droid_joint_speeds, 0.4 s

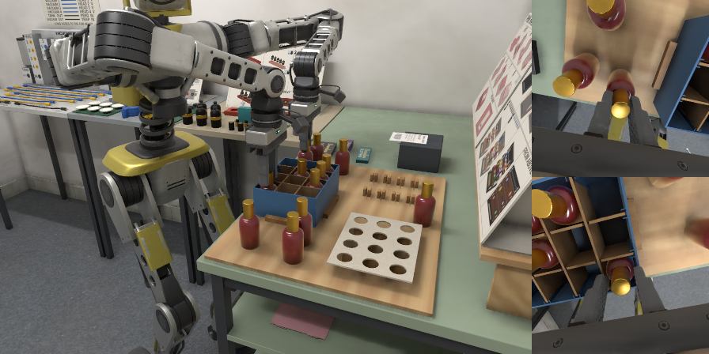R joints 104 7 -111 100 -79 69 -113, 367 30 101, 0 0 -100, 37 -93 0, 35. L joints 109 73 -121 140 -96 77 -92, 283 252 97, -1 0 -100, 38 -93 0, 21. Torso joints 392. Base. Camera 960 -537 478, -66 62 -42, 69 72 -3

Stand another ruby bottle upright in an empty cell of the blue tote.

[0.12, 0.09, 0.14, -0.11, 0.17, 0.20, -0.21, 0.68, 0.32, 0.06, 0.32, 0.02, 0.53, 0.36, -0.07, 1.00, 0.000, 0.000, 0.000, 0.000]
